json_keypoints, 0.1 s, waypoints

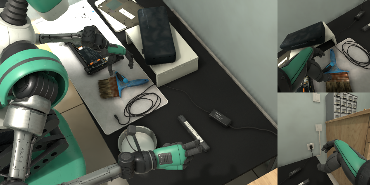R 515 -442 258, 77 27 -58, 59 -66 47, 50, tips 15 15 124, 24 79 125, 6 79 125, -10 41 66, -22 39 59. L 518 87 93, -7 -20 -98, -100 -2 7, 75, tips 15 -4 124, 24 -93 126, 6 -95 126, -10 -40 66, -22 -39 60. Camera 126 -988 1412, 24 56 -79, 88 -47 -6
{"right": {"points": [423.3, -475.1, 328.0, 494.6, -419.3, 241.8, 535.8, -465.1, 274.5], "thumb": [15.0, 14.6, 124.5], "index": [23.9, 79.1, 125.5], "middle": [6.3, 79.4, 125.3], "ring": [-9.9, 40.6, 65.8], "little": [-21.5, 39.1, 59.3]}, "left": {"points": [526.1, 111.5, 210.4, 470.8, 86.5, 96.5, 565.7, 88.0, 89.8], "thumb": [14.9, -3.6, 124.4], "index": [23.6, -92.7, 125.9], "middle": [5.9, -94.9, 125.5], "ring": [-10.1, -40.4, 66.0], "little": [-21.7, -39.4, 59.6]}}

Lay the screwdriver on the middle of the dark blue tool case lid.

{"right": {"points": [423.0, -474.8, 327.7, 494.3, -418.9, 241.7, 535.5, -464.8, 274.3], "thumb": [15.0, 14.7, 124.5], "index": [23.8, 78.9, 125.4], "middle": [6.2, 78.9, 125.2], "ring": [-9.9, 40.6, 65.5], "little": [-21.3, 39.2, 59.3]}, "left": {"points": [527.9, 115.7, 198.5, 487.4, 87.5, 84.3, 552.4, 89.9, 79.3], "thumb": [15.1, -21.9, 124.4], "index": [23.5, -79.1, 125.7], "middle": [5.9, -79.6, 125.6], "ring": [-10.2, -40.1, 66.9], "little": [-20.6, -39.2, 59.7]}}
